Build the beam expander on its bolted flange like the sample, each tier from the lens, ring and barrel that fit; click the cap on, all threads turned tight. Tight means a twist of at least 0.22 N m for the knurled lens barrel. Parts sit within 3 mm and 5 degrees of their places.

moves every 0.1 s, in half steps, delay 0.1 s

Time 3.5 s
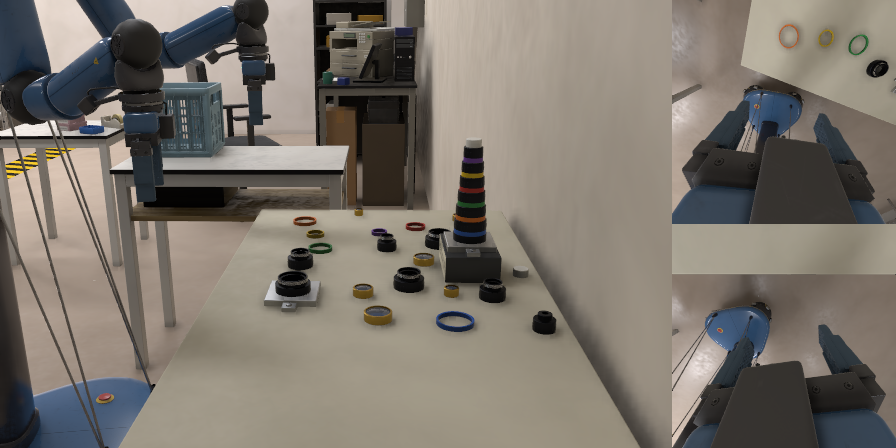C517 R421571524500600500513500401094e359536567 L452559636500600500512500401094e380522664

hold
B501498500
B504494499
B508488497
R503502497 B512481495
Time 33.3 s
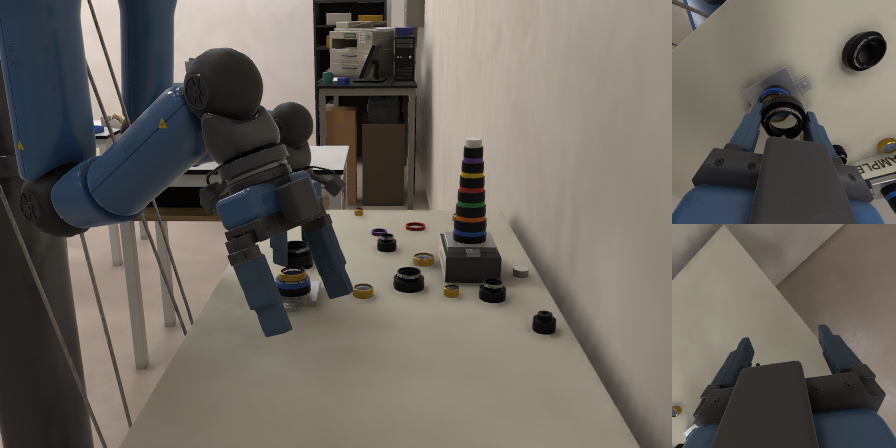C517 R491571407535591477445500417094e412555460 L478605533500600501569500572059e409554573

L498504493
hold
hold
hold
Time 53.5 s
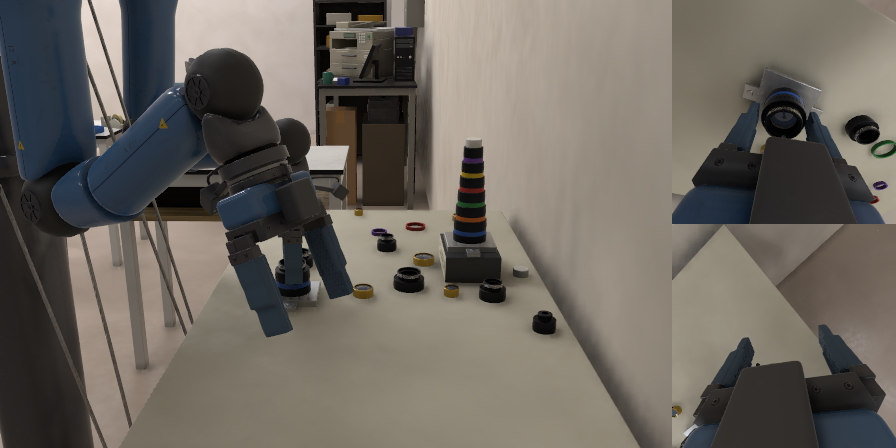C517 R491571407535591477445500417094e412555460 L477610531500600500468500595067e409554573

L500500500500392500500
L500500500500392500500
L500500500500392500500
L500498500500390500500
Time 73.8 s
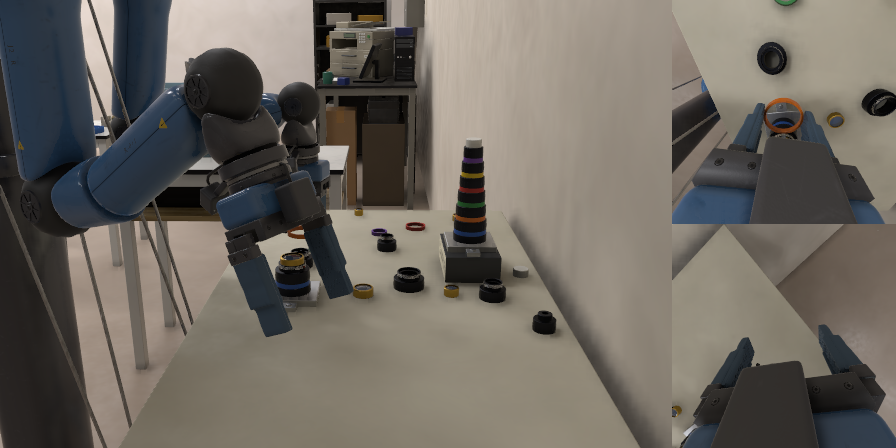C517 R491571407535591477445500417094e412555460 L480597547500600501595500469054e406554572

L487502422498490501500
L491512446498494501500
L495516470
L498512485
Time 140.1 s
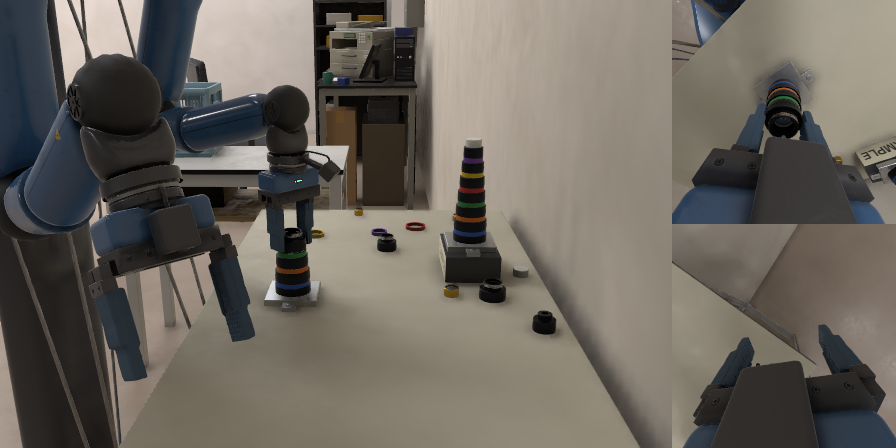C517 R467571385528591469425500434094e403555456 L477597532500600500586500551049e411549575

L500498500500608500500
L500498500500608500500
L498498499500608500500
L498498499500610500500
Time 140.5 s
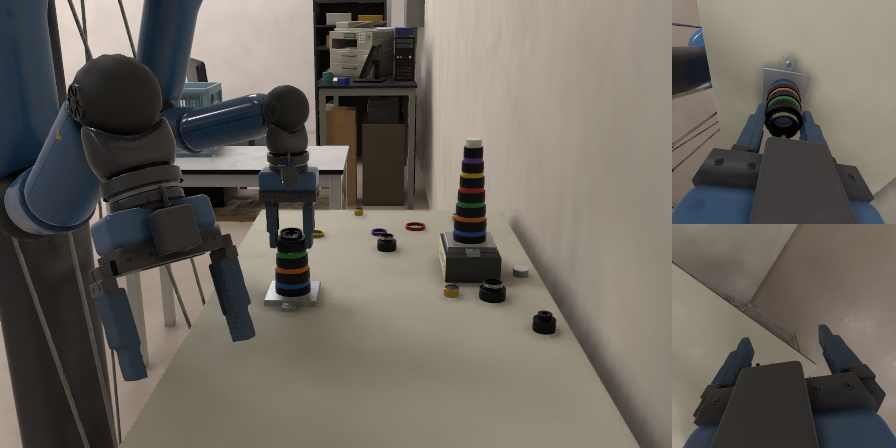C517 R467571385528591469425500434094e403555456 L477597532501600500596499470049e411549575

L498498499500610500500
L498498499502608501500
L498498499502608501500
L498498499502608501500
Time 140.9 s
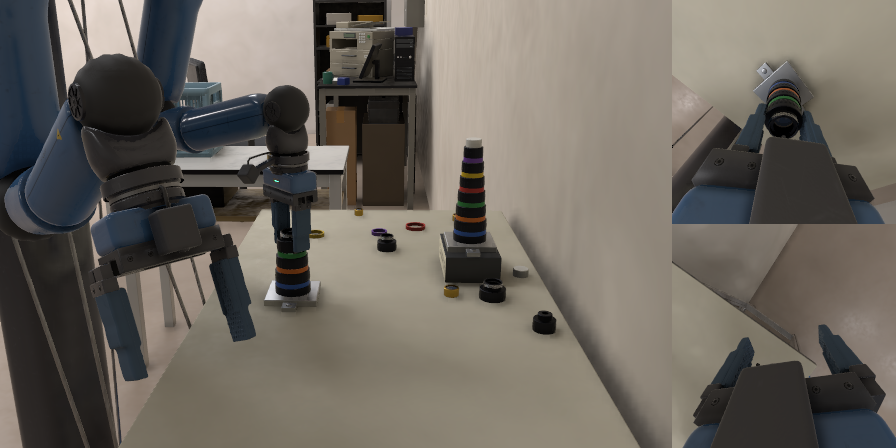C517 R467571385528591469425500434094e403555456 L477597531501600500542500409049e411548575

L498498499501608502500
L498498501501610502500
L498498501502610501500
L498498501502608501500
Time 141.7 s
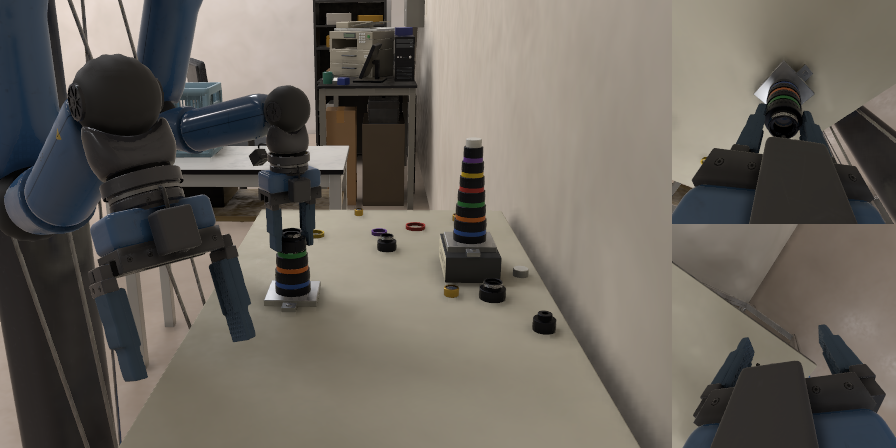C517 R467571385528591469425500434094e403555456 L477597531500600500405500468049e411549575

L499498502501608498500
L499498502501610498500
L499498502501610498500
L499498502501608498500
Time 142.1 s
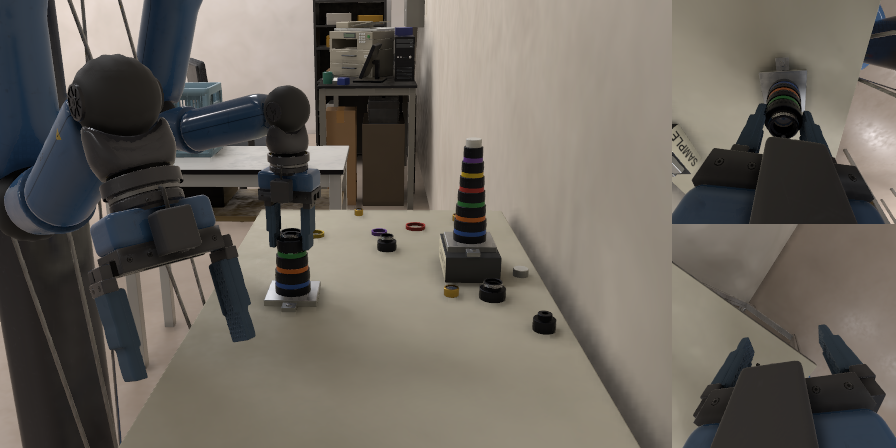C517 R467571385528591469425500434094e403555456 L477597531500600500413500549049e411549575

L499498502501608498500
L499498502500608500500
L499498502500608500500
L499498502500610500500
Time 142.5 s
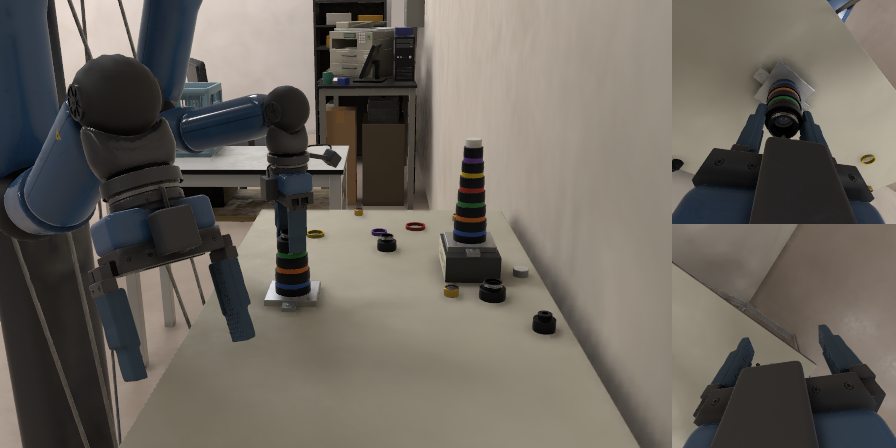C517 R467571385528591469425500434094e403555456 L477597531500600500478500597049e411549575

L500498500500602500510
L500496500500562500508
hold
hold
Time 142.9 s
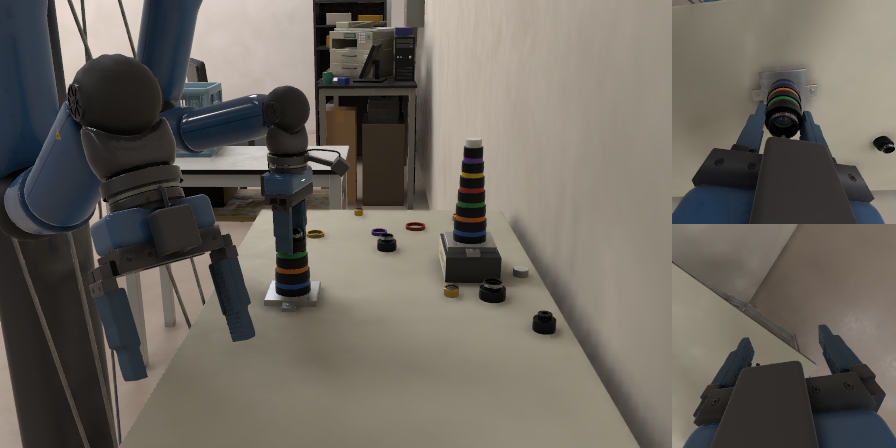C517 R467571385528591469425500434094e403555456 L477597531500600500536500593049e411549575

L500496500500500500500
L500500500
L500502500500492500500
L500500500500454500500
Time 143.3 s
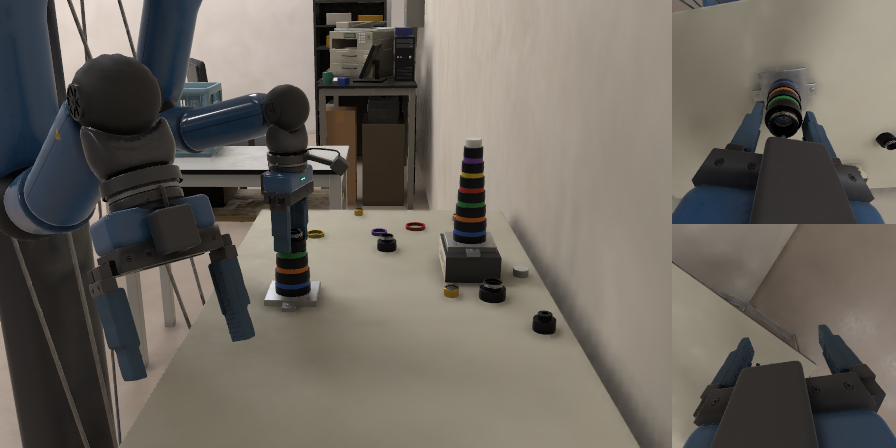C517 R466571385528591469425500434094e403555456 L477597531500600500536500593057e411549575

L500500500500412500500
L500500500500394500500
L500500500500392500500
L500498500500392500500
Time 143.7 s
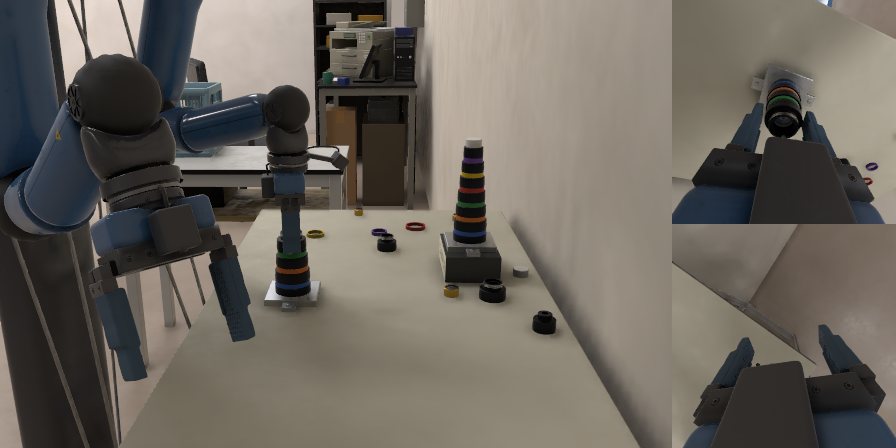C517 R467571385528591469425500434094e403555456 L477597531500600500471500596057e411549575

L500498500500392500500
L500500500500392500500
L500500500500392500500
L499500502500392500500
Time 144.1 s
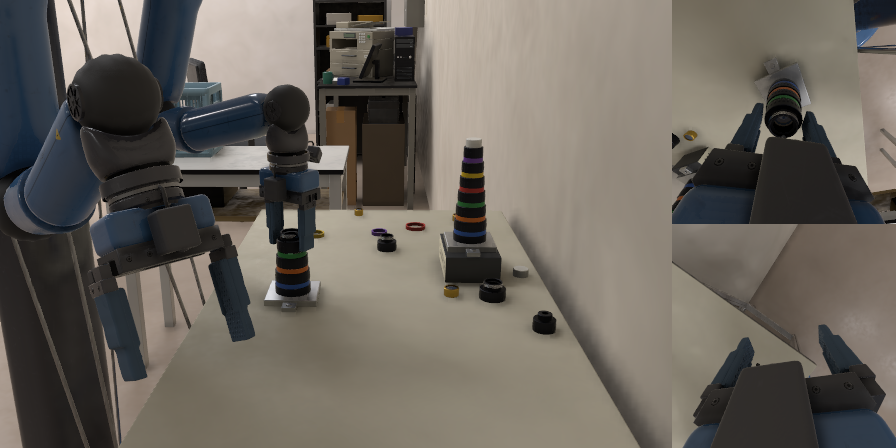C517 R467571385528591469425500434094e403555456 L477597531500600500410500543057e411549575

L500500500500390500500
L500500500500390500500
L500500500500392500500
L500498500500392500500
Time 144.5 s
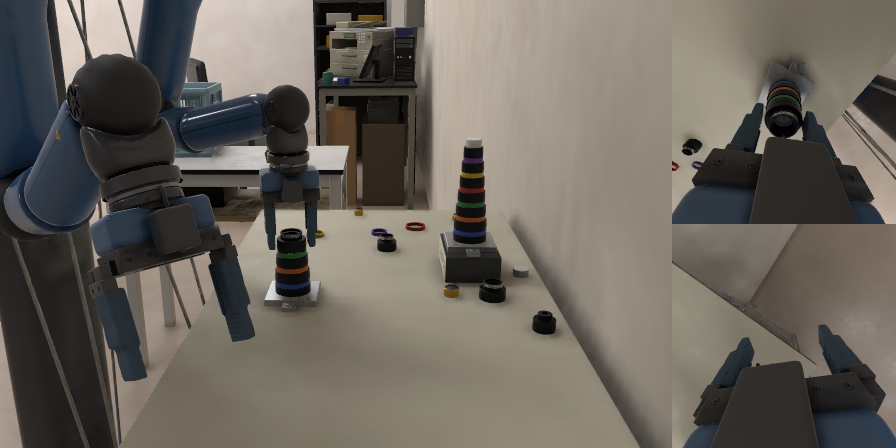C517 R467571385528591469425500434094e403555456 L477597532500600500408500461057e411549575

L500498500500392500500
L500500500500392500500
L498500499500392500500
L500500500500392500500
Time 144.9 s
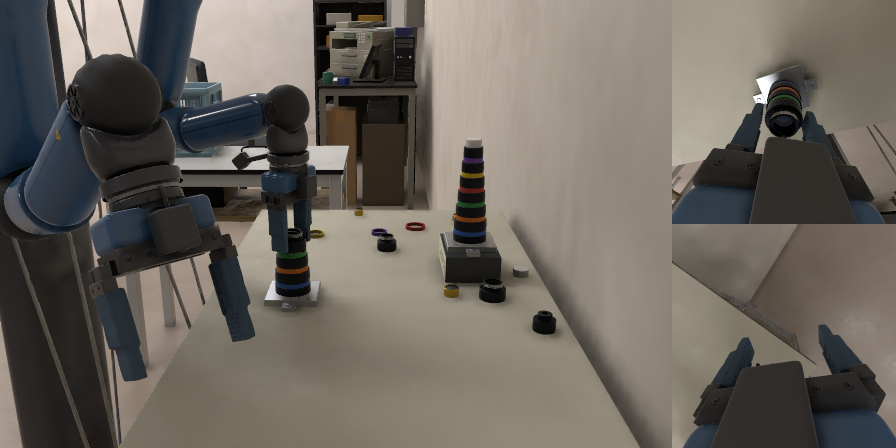C517 R467571385528591469425500434094e403555456 L477597531500600500467500406057e411549575

L500500500500392500500
L500500500500392500500
L500498500498392499500
L500498500498390499500
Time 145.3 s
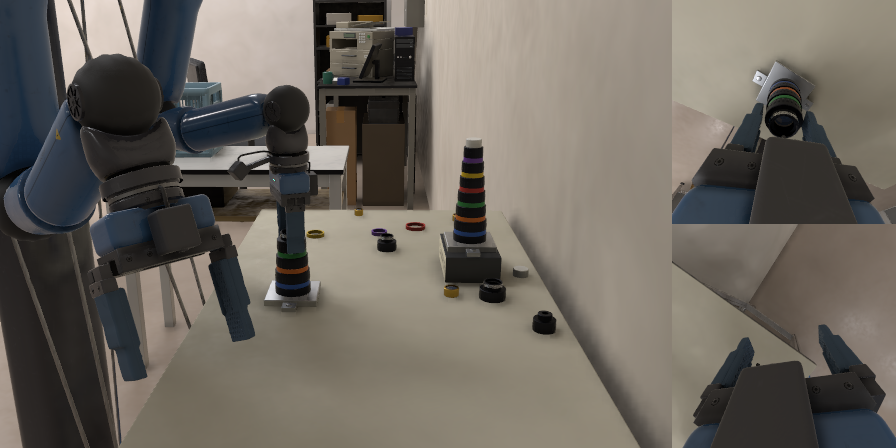C517 R467571385528591469425500434094e403555456 L477597531500600500548500412057e411549575

L500500500500390500500
L500500500500392500500
L500500500500392500500
L500500500500392500500
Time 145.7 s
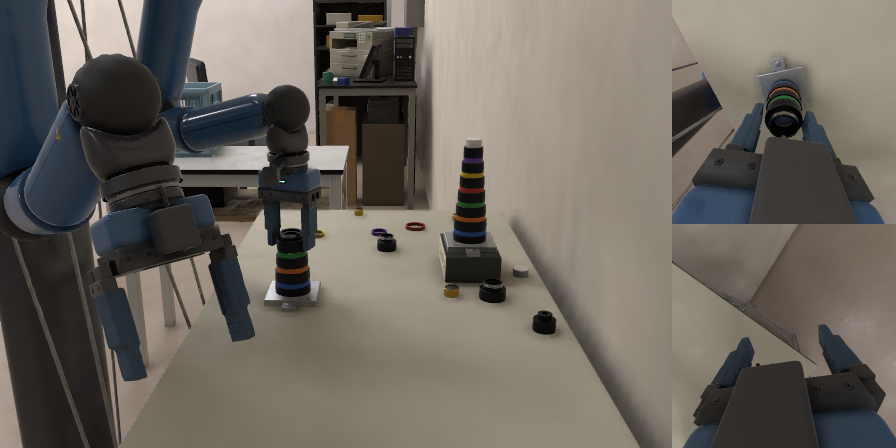C517 R467571385528591469425500434094e403555456 L477597532500600500597500477057e411549575

L500500500500392500500
L500500500500392500500
L500500500500398500500
L500498500501438498500
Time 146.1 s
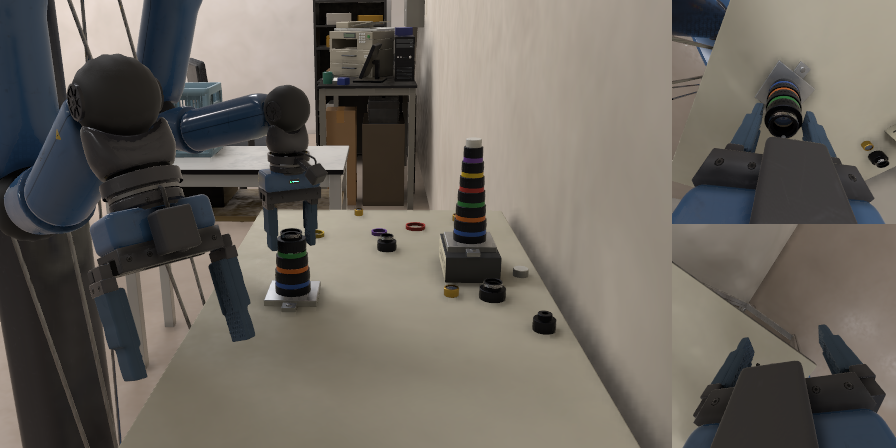C517 R467571385528591469425500434094e403555456 L477597532500600500583500556057e411549575

L500498500501480498500
hold
L498500499500500500484
hold
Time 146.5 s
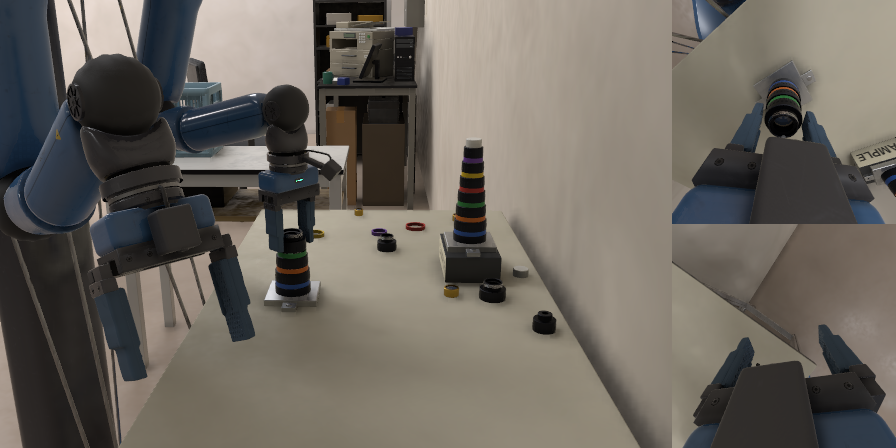C517 R467571385528591469425500434094e403555456 L477597531501600500571499571057e411549575

hold
hold
L500500500
hold
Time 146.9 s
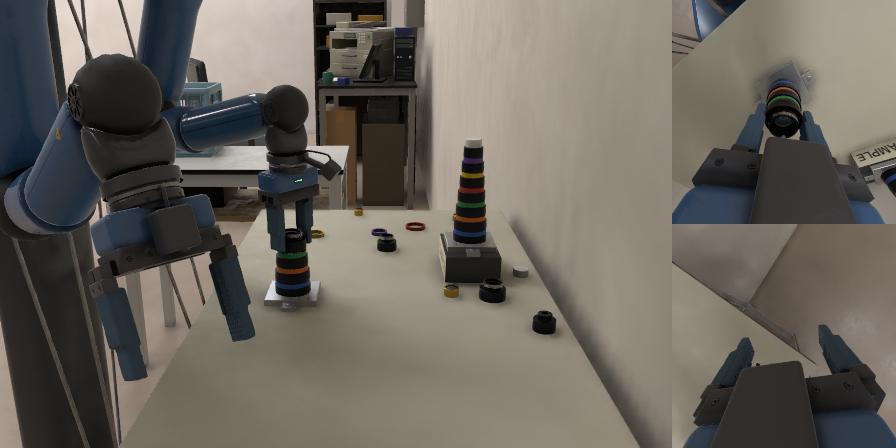C517 R467571385528591469425500434094e403555456 L477597532501600500571499570049e411548575

hold
L500500500499500502490
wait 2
L500500500500546500500
L500500500500594500500
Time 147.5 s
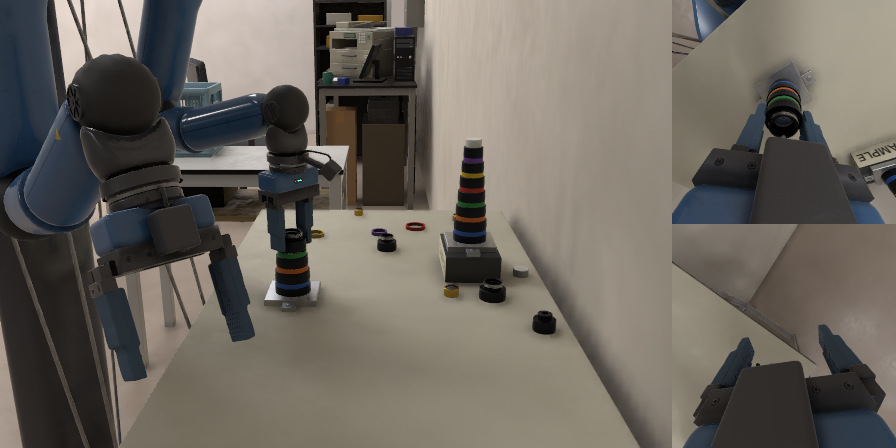C517 R466571385528591469425500434094e403555456 L477597532501600500574499567049e411549575

L500500500499608502500
L500500500499608502500
L498500499499608502500
L498500499502608501500
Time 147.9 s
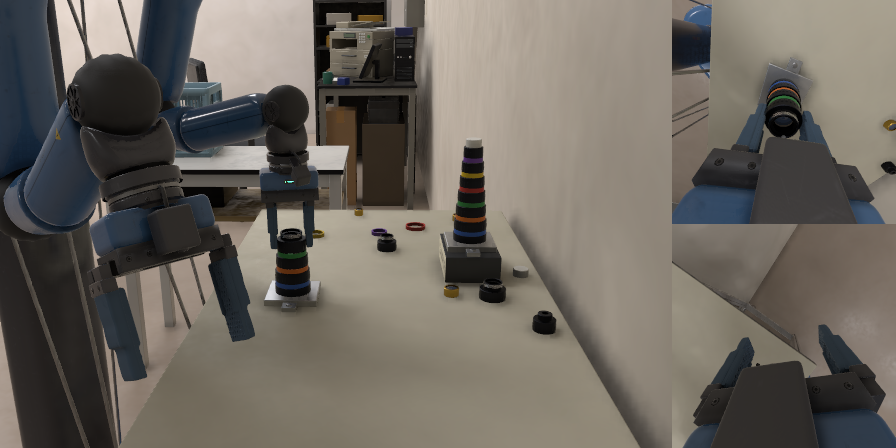C517 R466571385528591469425500434094e403555456 L477597532501600500600499491049e411548575

L498500499502608501500
L498500499499608502500
L498500499501610502500
L498500499502610501500
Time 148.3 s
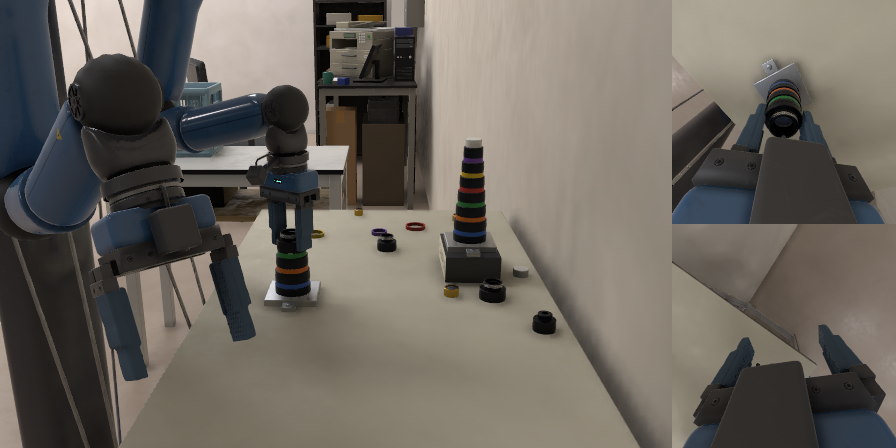C517 R467571385528591469425500434094e403555456 L477597531501600500560499420049e411548575

L498500499501608502500
L498500501501608502500
L498500501502608501500
L498498501502610501500
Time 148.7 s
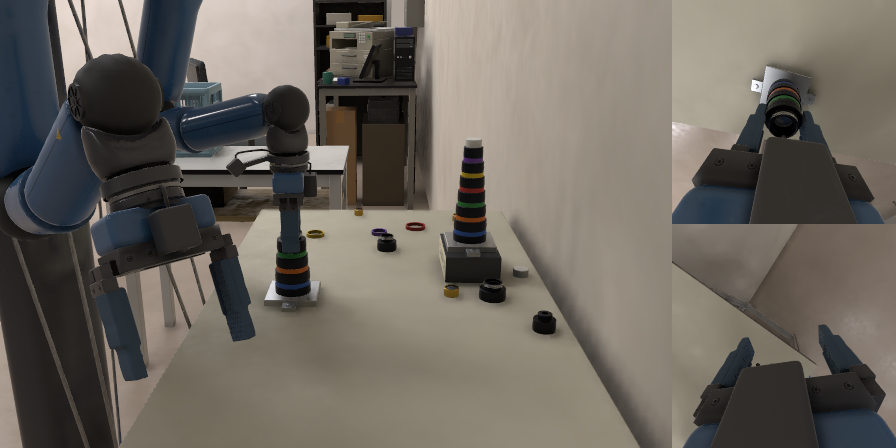C517 R467571385528591469425500434094e403555456 L477597531500600499481499402049e411548575

L498498501502610501500
L498498501502608501500
L498498501502608499500
L498498501502610499500
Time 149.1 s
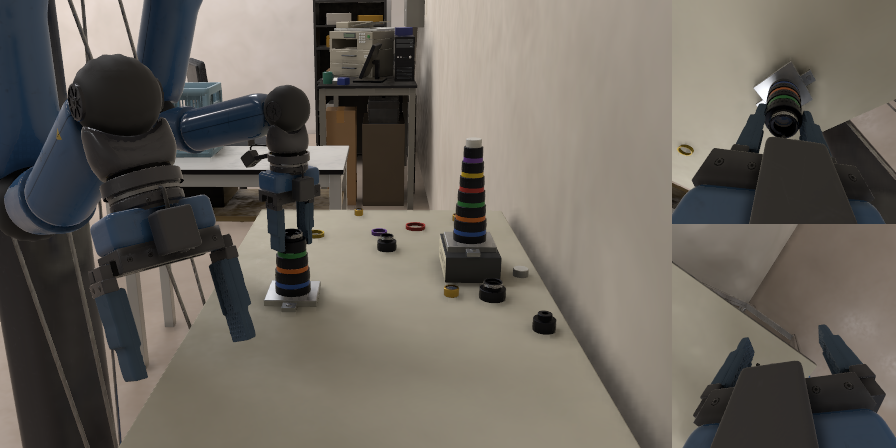C517 R467571385528591469425500434094e403555456 L477597531500600499414500449049e411549575

L499498502502608499500
L499498502501608498500
L499498502501610498500
L499498502501610498500
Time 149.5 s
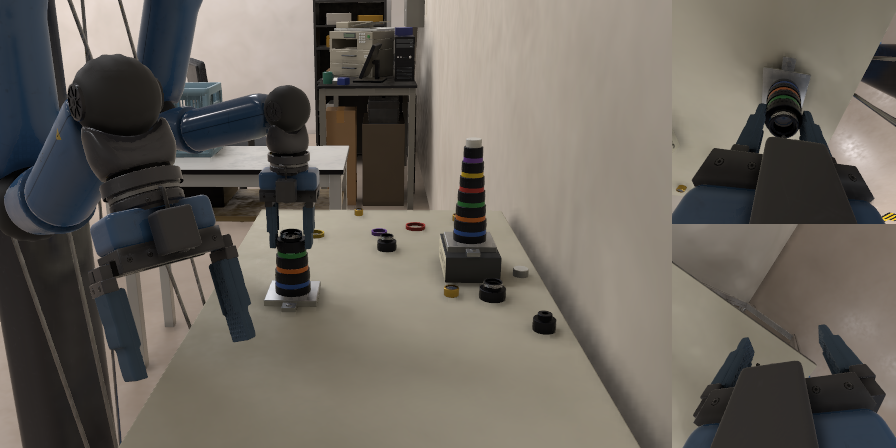C517 R467571385528591469425500434094e403555456 L477597531500600500405500530049e411549575

L499498502501608498500
L499498502501608498500
L499498502501608498500
L499498502500608500500
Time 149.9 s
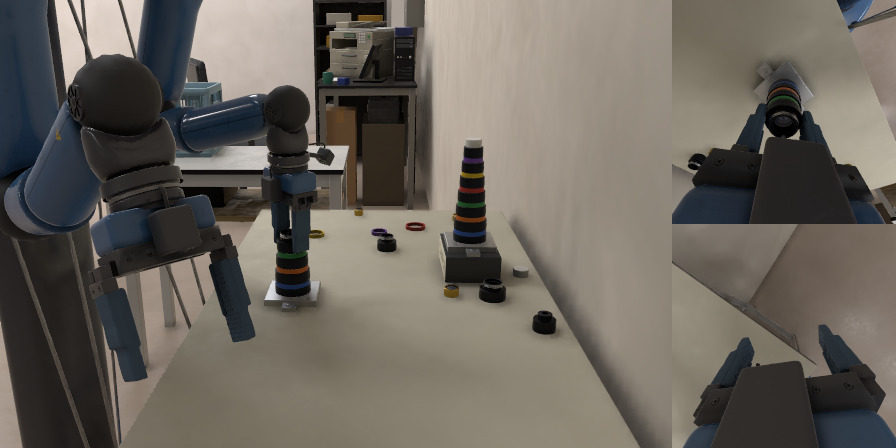C517 R467571385528591469425500434094e403555456 L477597531500600500458500591049e411549575

L500498500500610500500
L500498500500602500510
L500498500500562500508
L500498500500520500500
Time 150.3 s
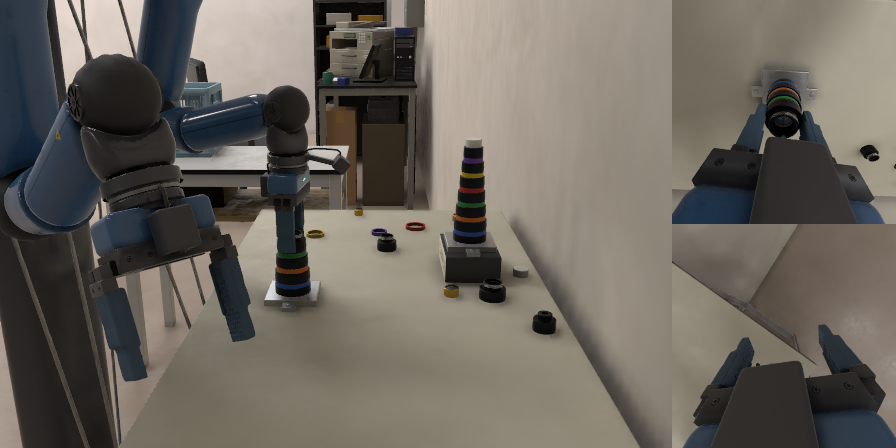C517 R467571385528591469425500434094e403555456 L477597531500600500533500594050e411549575

hold
L500500500500492500500
L500500500500454500500
L500500500500412500500
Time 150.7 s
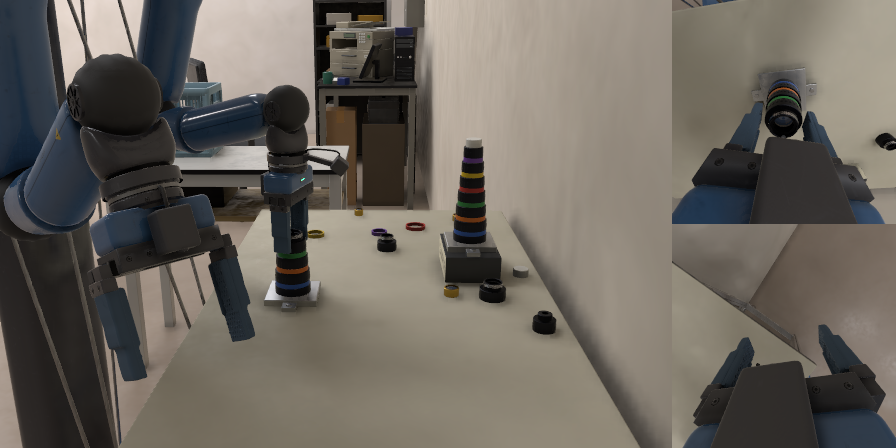C517 R467571385528591469425500434094e403555456 L477597531500600500530500596059e411549575

L500498500500394500500
L500498500500392500500
L500500500501392498500
L500500500501390498500
